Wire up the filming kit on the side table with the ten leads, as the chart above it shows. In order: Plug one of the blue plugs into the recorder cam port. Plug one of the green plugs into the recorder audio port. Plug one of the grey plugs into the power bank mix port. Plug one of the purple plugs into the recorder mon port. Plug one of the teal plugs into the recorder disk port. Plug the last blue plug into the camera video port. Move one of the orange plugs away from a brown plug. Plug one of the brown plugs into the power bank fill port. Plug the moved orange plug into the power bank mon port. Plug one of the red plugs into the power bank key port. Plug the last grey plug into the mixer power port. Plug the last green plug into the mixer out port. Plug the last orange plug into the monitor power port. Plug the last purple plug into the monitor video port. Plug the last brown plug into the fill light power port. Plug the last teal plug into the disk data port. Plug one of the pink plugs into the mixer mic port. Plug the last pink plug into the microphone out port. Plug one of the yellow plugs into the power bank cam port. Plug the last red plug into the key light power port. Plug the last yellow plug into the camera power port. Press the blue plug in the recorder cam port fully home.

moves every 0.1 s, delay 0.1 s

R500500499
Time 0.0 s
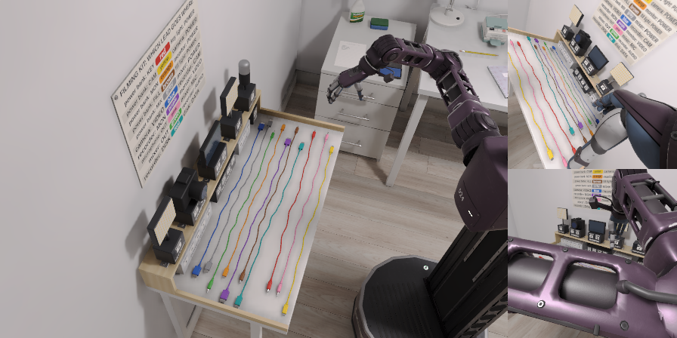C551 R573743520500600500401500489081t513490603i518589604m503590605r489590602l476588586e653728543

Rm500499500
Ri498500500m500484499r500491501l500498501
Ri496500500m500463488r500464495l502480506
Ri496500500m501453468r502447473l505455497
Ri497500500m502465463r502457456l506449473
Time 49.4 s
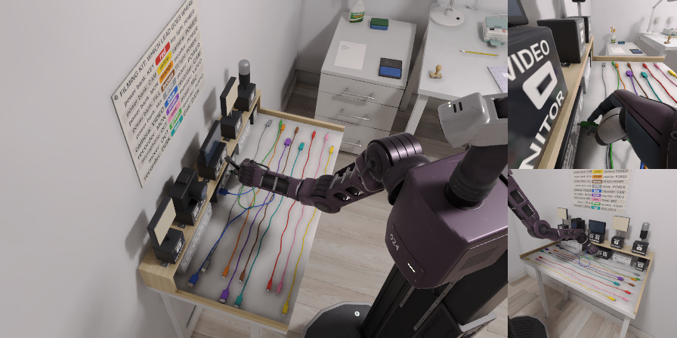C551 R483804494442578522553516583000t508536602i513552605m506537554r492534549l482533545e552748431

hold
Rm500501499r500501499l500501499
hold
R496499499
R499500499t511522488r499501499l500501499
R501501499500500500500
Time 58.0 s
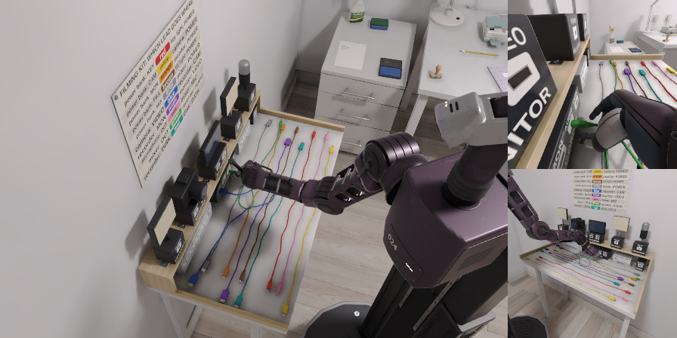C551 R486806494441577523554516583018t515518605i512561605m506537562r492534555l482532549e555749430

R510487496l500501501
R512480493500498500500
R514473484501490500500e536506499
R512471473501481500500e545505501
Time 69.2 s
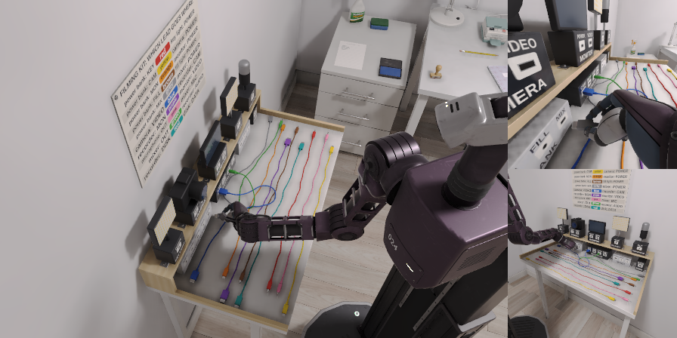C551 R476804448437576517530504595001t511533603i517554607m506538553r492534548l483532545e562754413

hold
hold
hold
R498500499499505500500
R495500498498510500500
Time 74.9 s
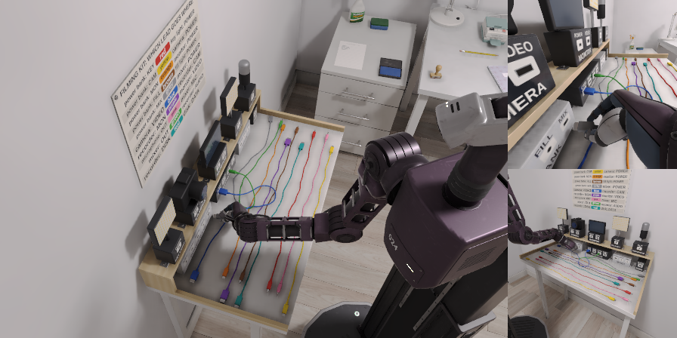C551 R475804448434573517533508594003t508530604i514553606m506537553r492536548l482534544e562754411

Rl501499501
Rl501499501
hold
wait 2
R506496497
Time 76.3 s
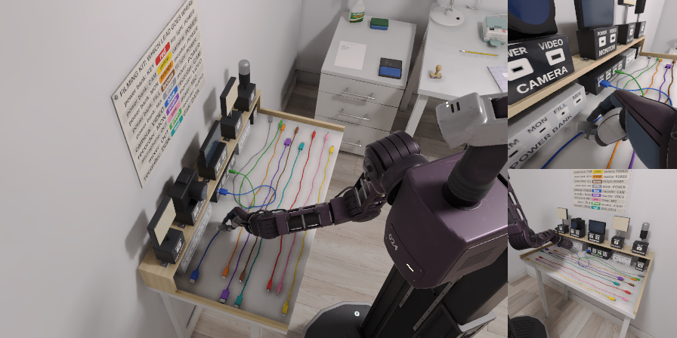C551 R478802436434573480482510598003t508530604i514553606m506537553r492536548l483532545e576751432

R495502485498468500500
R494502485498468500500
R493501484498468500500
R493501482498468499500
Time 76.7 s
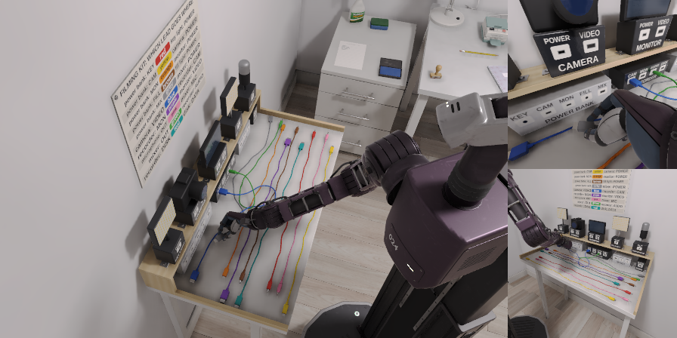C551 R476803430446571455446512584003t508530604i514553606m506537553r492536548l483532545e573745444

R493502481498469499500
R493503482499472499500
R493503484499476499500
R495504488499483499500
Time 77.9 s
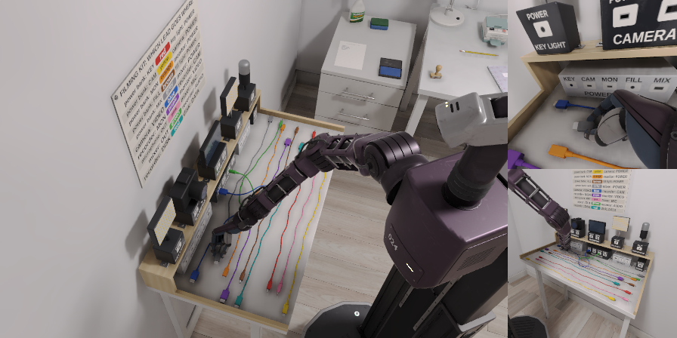C551 R474812418482570431409516539003t508530604i514553606m506537553r492536548l483532545e549733454

hold
hold
Rt505495500i499502499m500499506r500499505l499501504
Rt506490500i498505498r500498505
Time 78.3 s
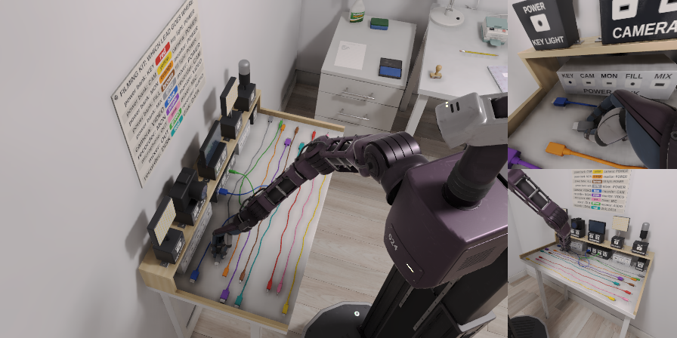C551 R474813418482570431409516539003t508530604i514553606m506537553r492536548l483533545e549733453

Rt506490500m500500506
Rt502493500i498505499
Rt499499500i499504500r500500502l500500501
Rt498502500m500500502
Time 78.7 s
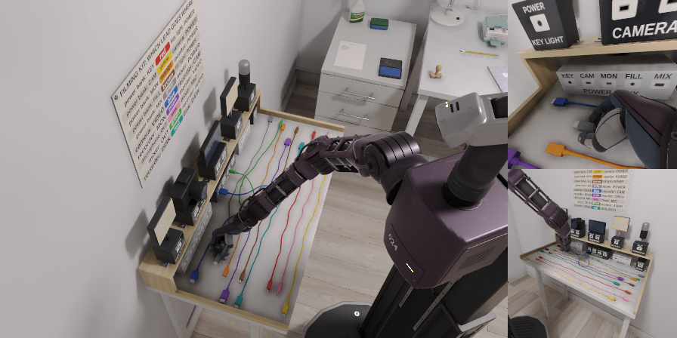C551 R474813418482570431409516539015t514519604i512557604m506537560r492534553l482533549e549733453

hold
Ri499502501r500500501
hold
Ri500501501
hold
Ri500501501
R501500499501500501500
R501501498502499502500
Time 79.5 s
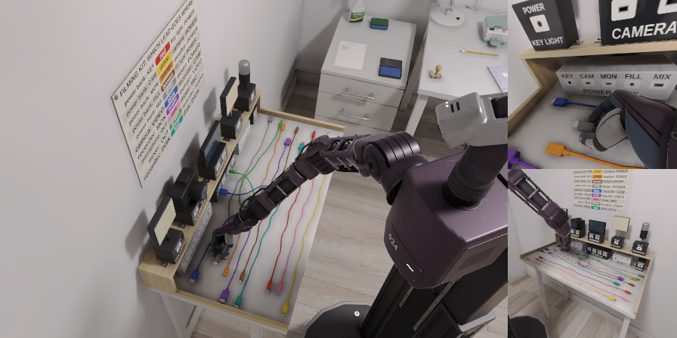C551 R474813419482570431409516539013t512522604i513557605m506537562r492534555l482533550e550734453

R501501498504499503500
R501501498506500505500
R501501497507500506500i499501500
R501502498507500506500
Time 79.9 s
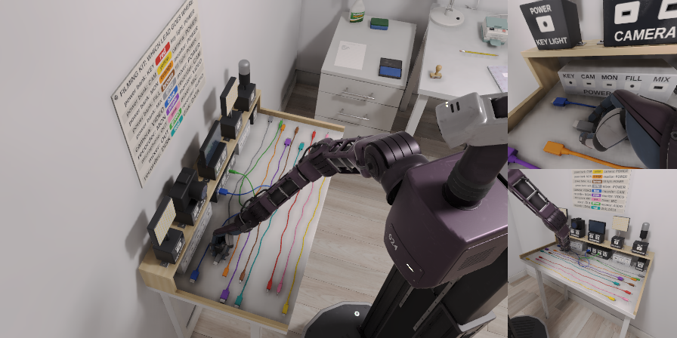C551 R474813419478573435408508539013t512522604i513557606m506537562r492534555l482533550e554737451

R501502499506500505500
R501502499505500504500
hold
hold
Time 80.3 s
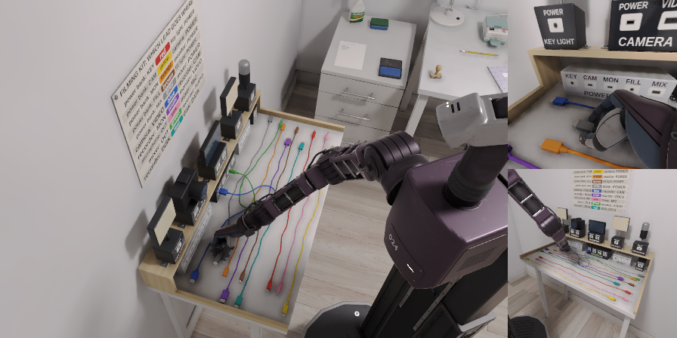C551 R474813419474576441408499540013t513522604i512557605m506537562r492534555l482533550e558740449

R500501499501500500500
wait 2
Rt499504500i501495500
Ri501494500
Rt499505500i501494500
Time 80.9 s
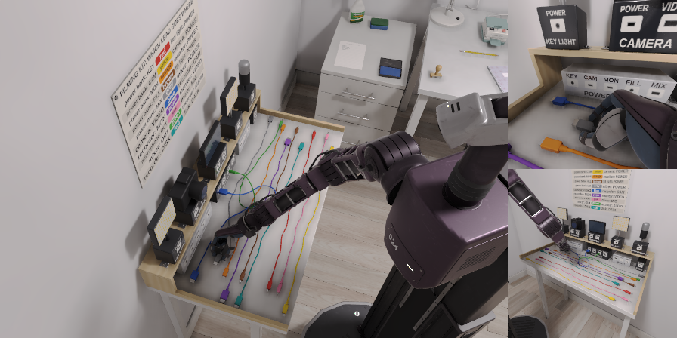C551 R474813419473577442408498539011t514523605i513556606m506537562r492534555l482533550e558740448

Rt499505500i501494500
Rt498505500i500494500
Rt499502499i500497499
Rt499511496i501490496m500500499r500500499l501500499
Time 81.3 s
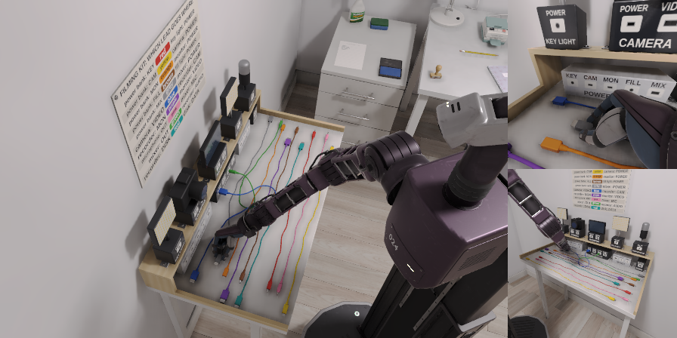C551 R474813419474577441408498539006t514525605i513551606m506537562r492534555l482533550e558740449

Rt500520493i503482492m500500497r500500498l501500498
Rt501525490i504478489
Rm500500497r500500498l500500498
Ri504478489m500500497r500500498l500500498
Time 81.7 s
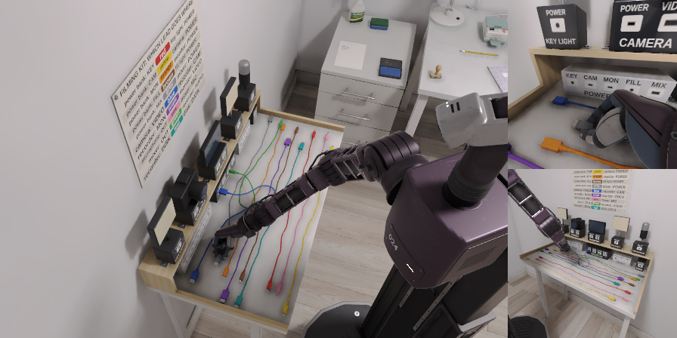C551 R474814419474577442408498539004t514526604i514549605m506537559r492534553l482533548e558740448

Rr500500498
Rm500500497r500500498l500500498
hold
Rm500500498r500500498l500501498
hold
Rm500501498r500500498l500501498
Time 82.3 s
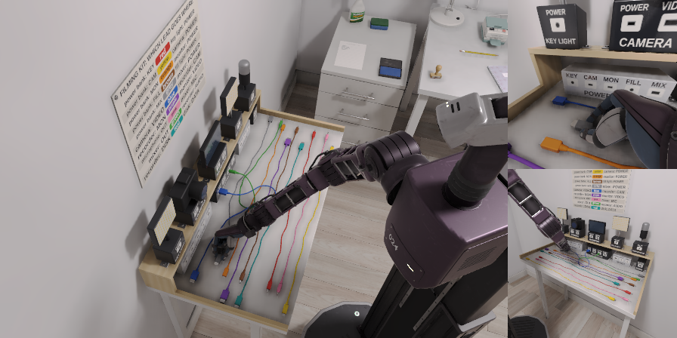C551 R474814419474577442408498539004t514527604i515549605m506537554r492534548l482535544e558740448

hold
Rr499501499l501498501
hold
hold
Rl501499501
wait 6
R499497499
R500492500500501500500
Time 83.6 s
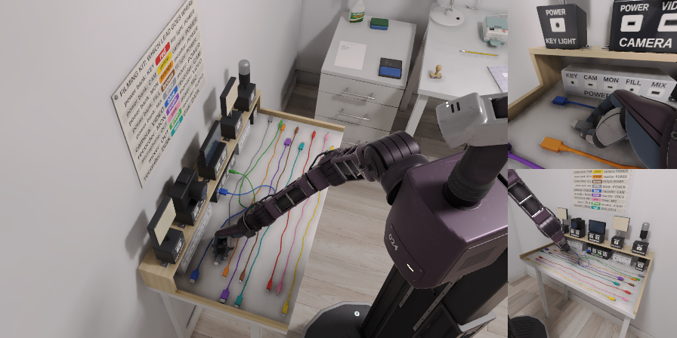C551 R474813419474577442408498539004t514527604i515549605m506538553r491535548l483532545e558740449

R501486503500505500500
R504482507500511500500
R506483511500519501500e530510492
R508487516500526501500e535518479
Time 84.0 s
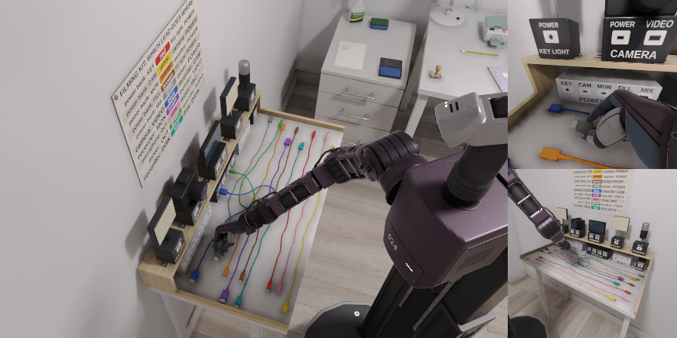C551 R475807422465577446415499552004t513527604i515549605m506538553r491535548l483532545e566741449

R508490518500530500500e534523465
R508492518500532500500e528524456
R507494516500532500500
R507495515501533500500e510518453
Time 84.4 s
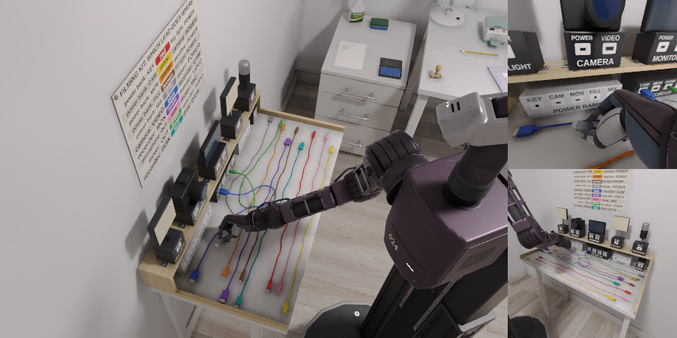C551 R478803430446577465445499583004t512527604i515549605m506538553r491535548l483532545e578750434

R506495514501532500500e500512466
R505495513500532500500e492507480
R505494514500533500500e485504489
R505494516500532500500e481502494
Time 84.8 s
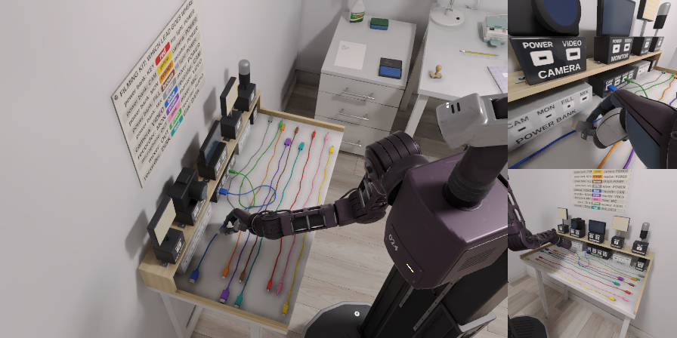C551 R480801437437577493487499599004t512527604i515549605m506538553r491535548l483532545e577753424

R502495518501531500500e477502490
R499497520501529500500e473503484
R494504516500521500500e472501486
R489509512500512500500
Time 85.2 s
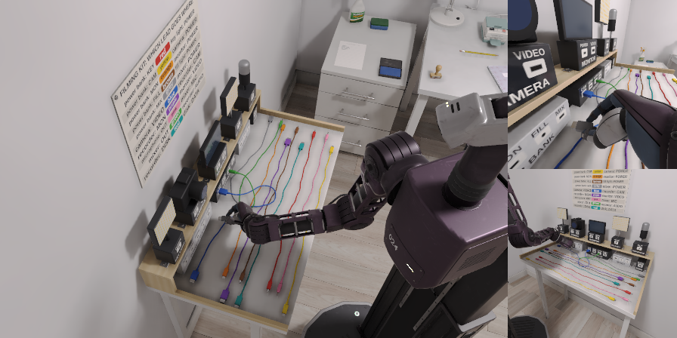C551 R480801446438577517525499597004t512527604i515549605m506538553r491535548l483532545e567754419

R489509507
R492507503
R497503501
R499500500500500500500
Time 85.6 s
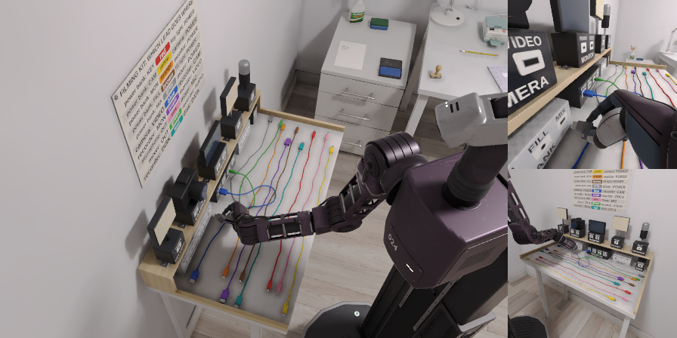C551 R476804448439577520530499595004t512527604i515549605m506538553r491535548l483532545e561753418

R500499499
hold
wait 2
R497501500498504502500
R494502501495507504500
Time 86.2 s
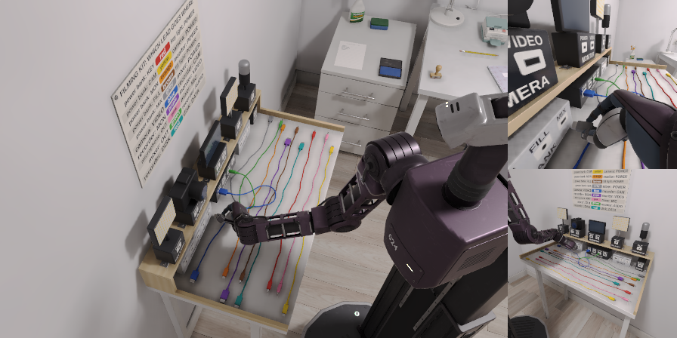C551 R476804448439577520530499595004t512527604i515549605m506538553r491535548l483532545e560753418

R491502501494508505500
R491501501494508505500
R492500501
R493499502
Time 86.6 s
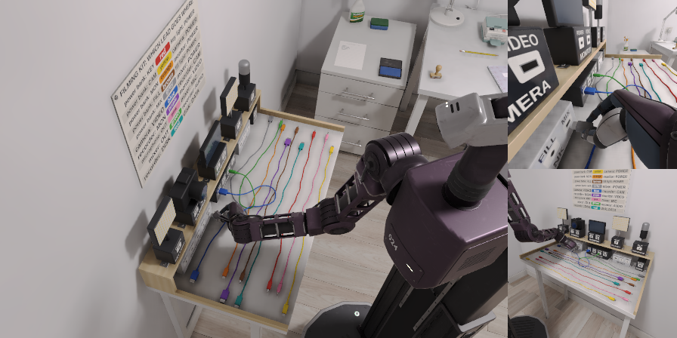C551 R472805449436574521540509591004t512527604i515549605m506538553r491535548l483532545e555753416

R494499502
R494499502
R495499501500500500500
hold
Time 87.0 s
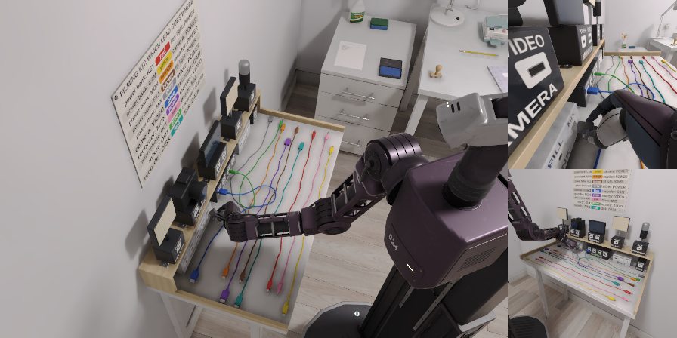C551 R471805450437574521541509591003t509528604i515550605m506538553r491535548l483532545e553752416

R497500499
hold
hold
Rt506512497i501488496m499499508r500499506l500501504
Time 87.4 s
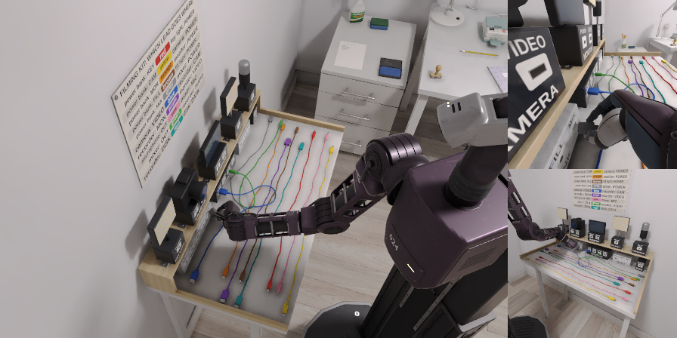C551 R471805450437575521541509591003t508528603i515550605m506538553r491535548l483532545e553752416

Rt507525490i503475488m500499506r500500504l500501502
Rt509535481i506466478m500500502r500501501l500501500
R497500498500501501500m500500497r500500498
R496500497497504501500i507465477r500500498l500500498
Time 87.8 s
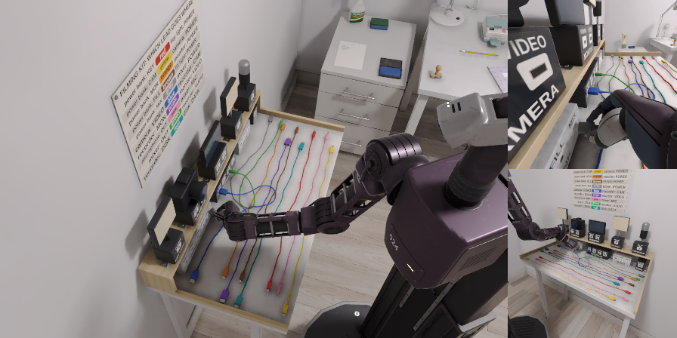C551 R470805450437574521541509591001t506530603i514550605m506537558r491535551l482533547e553752416

R496499496494508502500t512534482m500500498r500500498l500500498
R496499496493510502500t514533482i507466478m500500498r500501498
R495499497494510502500
R495499498496507502500t516533482m500501498r500501498l500501499
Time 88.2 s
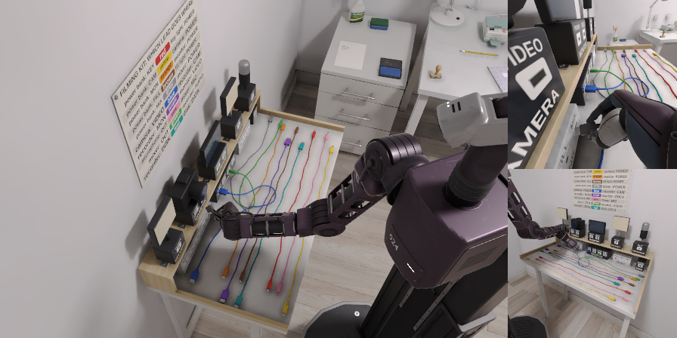C551 R470804450438575523552518583000t502531602i514549605m505537554r492535549l482533545e549751413

hold
hold
hold
R499501498t518529486i506470483l500501499
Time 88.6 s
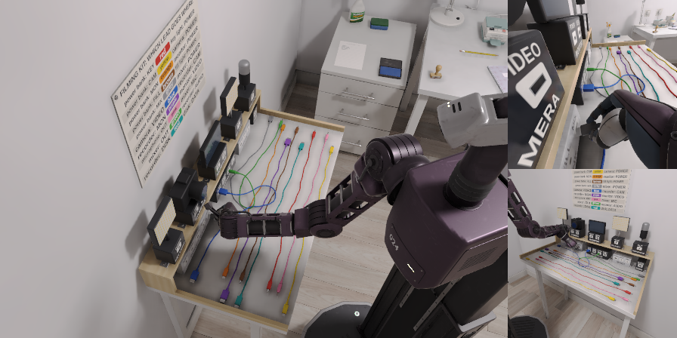C551 R469804450438575524555519581000t501532602i514549605m505538553r492536547l482534544e548751413

R501500497t518527488i505472485r500501499
R503500496t519526488i505474486
R505500496t517525489i504475487
R506500497t515523491i503478490
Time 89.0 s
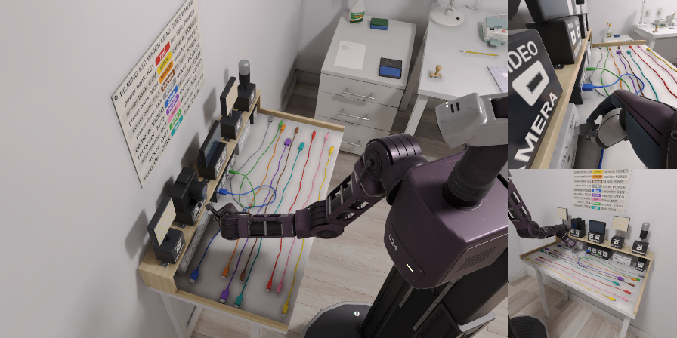C551 R470804449438574524554520582002t506529603i514550605m505538553r492536547l481535543e549751413

R507500498t510516495i502486495m500500499
R507499498t504512496i501488496
R506498497t499512496
R505498497
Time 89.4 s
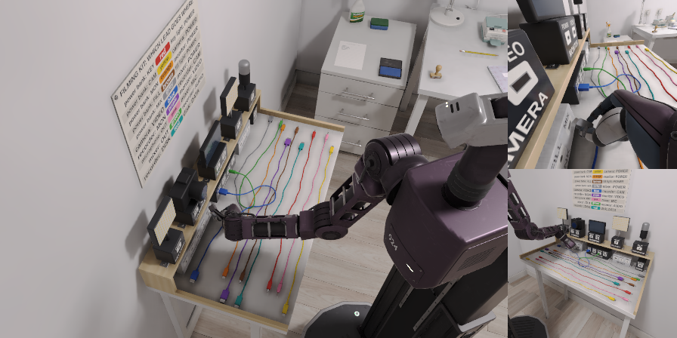C551 R473804448438574524554520582004t516528605i513551606m505538552r492537547l481535543e553752412

R505499497t498512497
R504499498
R502499499t499513496
hold
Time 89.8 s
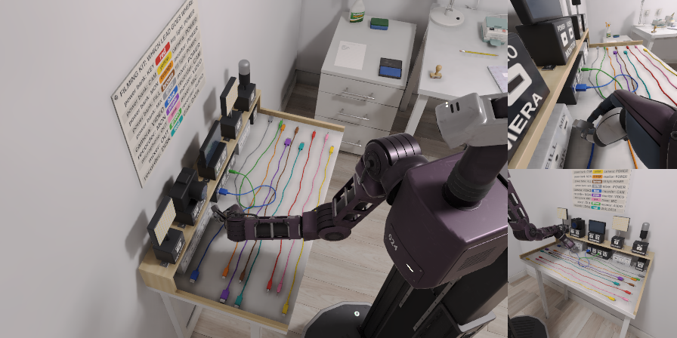C551 R474804448438574524554520582005t513527605i513551606m505538552r492537547l481535543e554753412

hold
Rt500512496
hold
hold
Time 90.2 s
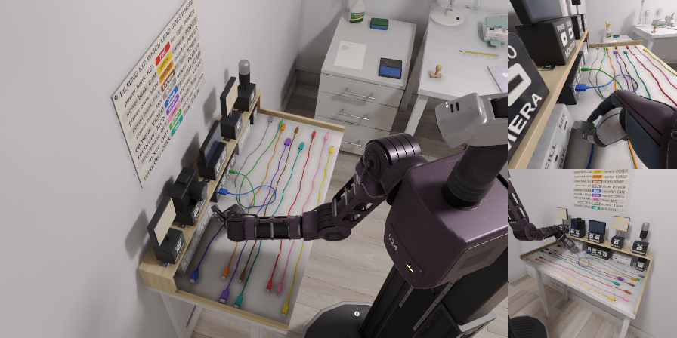C551 R474804448438574524554520582004t510527605i513551606m505538552r492537547l481535543e554753412

Rt501512496l501499502
hold
Rl501499502
Rl501498501
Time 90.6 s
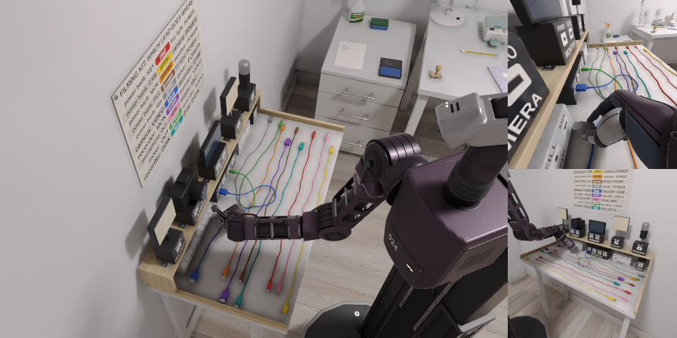C551 R474804448438574524554520582004t510528604i513551606m505538552r492537547l482534544e554753412

hold
Rl501499501
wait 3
R500500502502495500500
R498500505505491499500
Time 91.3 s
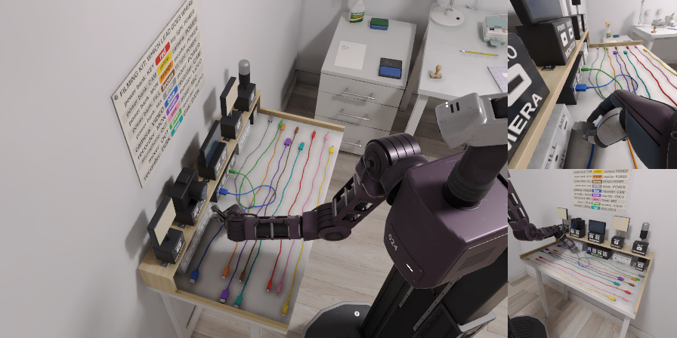C551 R474804448437574523552519583004t509528604i513551606m505538552r492537547l483532545e555753412

R496499505506490499500
R495499504505491500500
R494499503503494500500
R494499502
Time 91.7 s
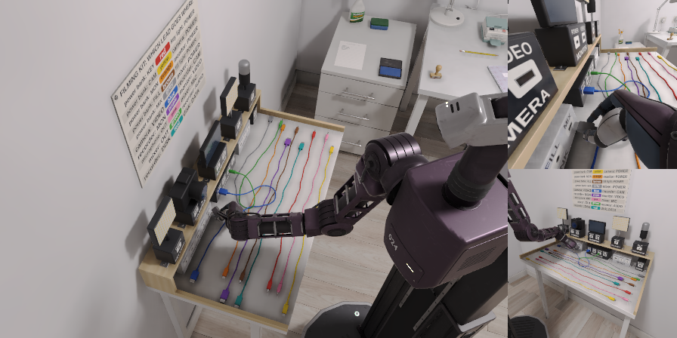C551 R472804450435573520542513590004t509528604i513551606m505538552r492537547l483532545e556753416

R493499501
R494500501
hold
R496499501
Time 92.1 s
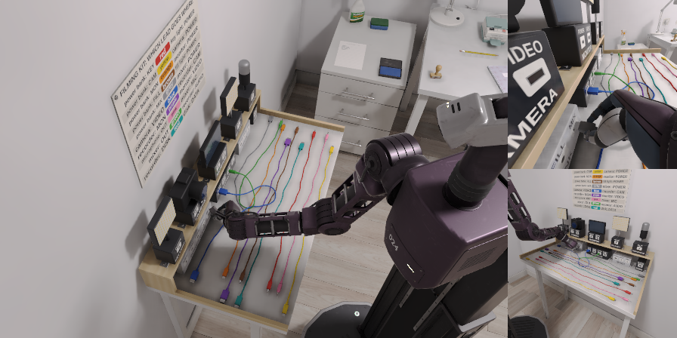C551 R470804450435574520542512590004t508528604i513551606m505538552r492537547l483532545e554752416

hold
hold
hold
hold
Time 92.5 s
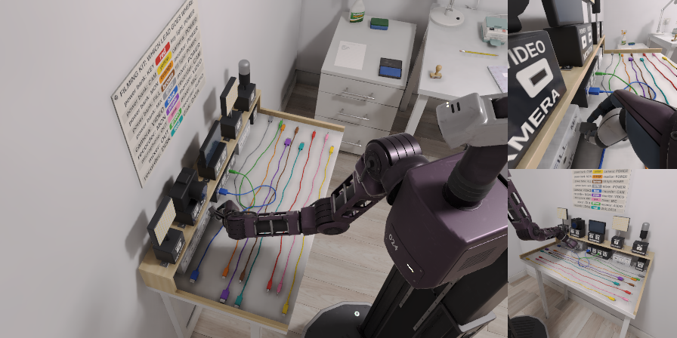C551 R470804451435574520542512590004t507528604i513551606m505538552r492537547l483532545e553752416

Rt506503500i500496499m500499510r500497509l500500505
Rt507511497i502488496m500499509r500497507l500501503
Rt507521492i503479491m500500504r500499503l500501500
Rt507531485i506471484m500500497r500500498
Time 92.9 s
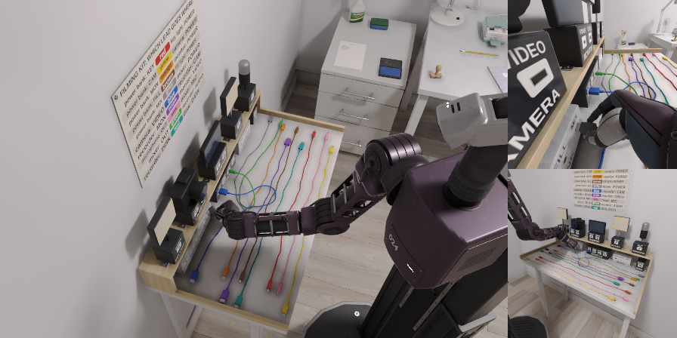C551 R470804451435574520542512590003t509528604i515551606m506537560r492534553l482533548e553752416

R498499500498504501500t508533483i504467481m500500497
R496499500496508502500t509534481i503465478m500500497r500500498l500500498
R496499499495510502500t511534481m500500497r500500498
R495499499495510502500t512534481r500500498l500500498
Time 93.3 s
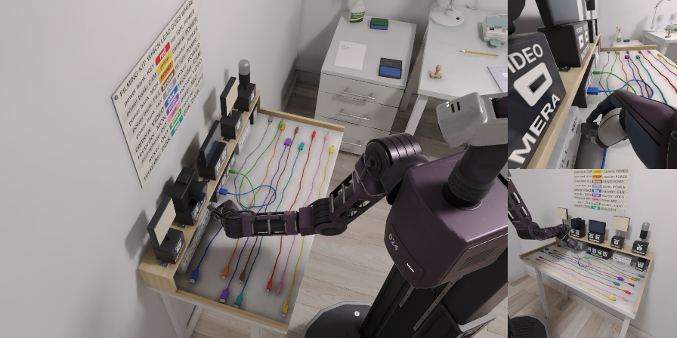C551 R469804451436573522548516586000t504531603i515550605m506537556r492534550l482533546e551752415

Ri506465478m500500498r500501498l500501498
hold
hold
Rm500501499r499501499l500501499
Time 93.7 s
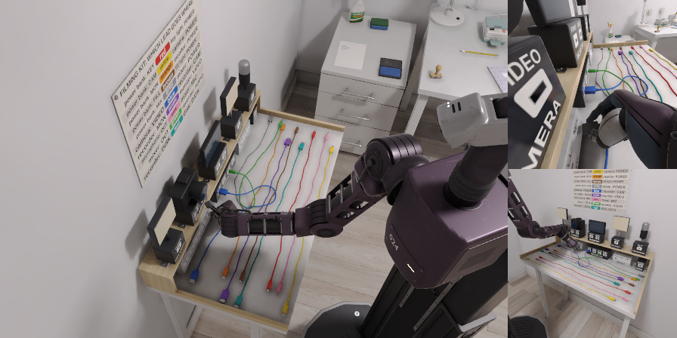C551 R469804451437574524554520582000t502532602i514550605m506537554r492535548l482534544e548751413

hold
hold
R496500498497500501500
R495500498494500502500e498499505
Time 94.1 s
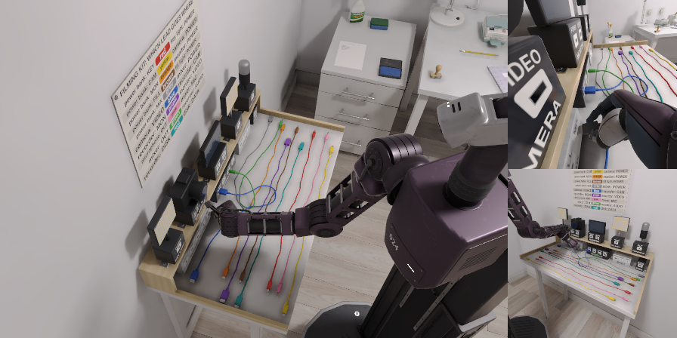C551 R469804451437574524554520582000t502532602i514550605m506538553r491535548l482535543e548751413

R494500498493500503500
R493500498493500503500
R493499498495500503500
hold
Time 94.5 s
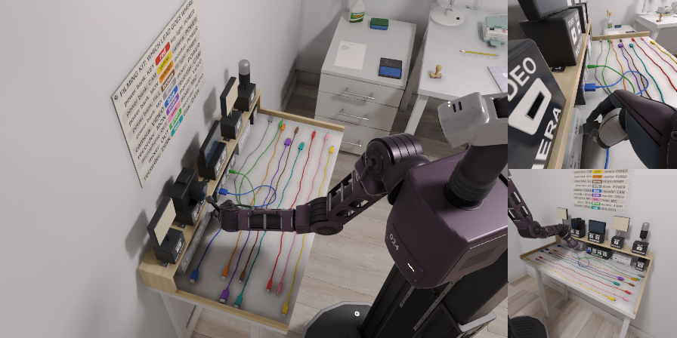C551 R468803451434573517554530579000t500534601i514550605m506538553r491535548l482535543e549751415

hold
hold
Rt521527487r500501499
R500500499500500500500t510510496i500501502m500499500
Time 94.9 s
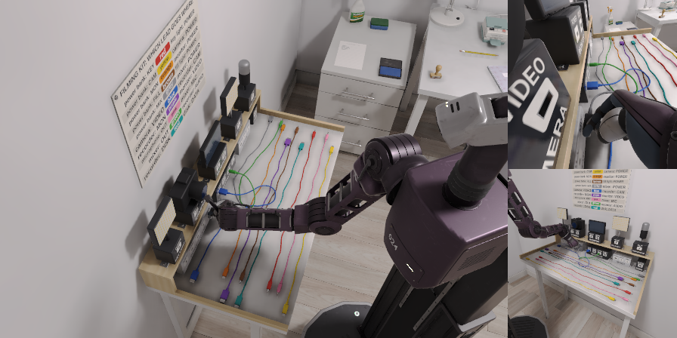C551 R467804451434573517553530579000t508551593i519519588m506540552r491536547l482535543e548751415

Rt508510495i499504505
Ri499502504
Rt506509495i500498499m500498500
Ri501497498
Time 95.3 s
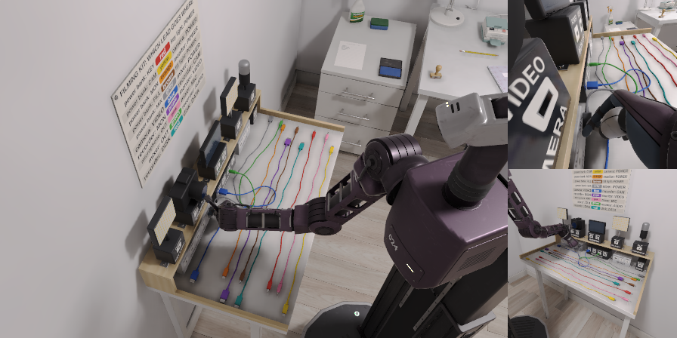C551 R467804451434573517553530579000t510553594i518522593m505540554r491536547l482535543e548751415

Ri501497497m500498500
Rt505505498i500501500m500499499r500501499l500501499
Rt504498502i499508506m500500499r500501498l500501498
Rt503491505i498514509m500501498
Rt502484507i497520511r500501498
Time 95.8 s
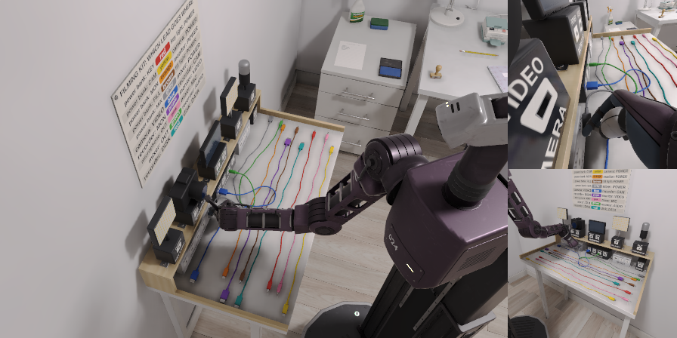C551 R467804451434573517554530579000t509551595i518525595m505541554r491537545l481536541e548751415

Rt502482507i497520510m500498499r500500501l500500501
Ri499515507m500496500r500499503l501499502
Rt505501500i501496497m500496503r500498504l501498503
Rt508515492i504483487m500498502
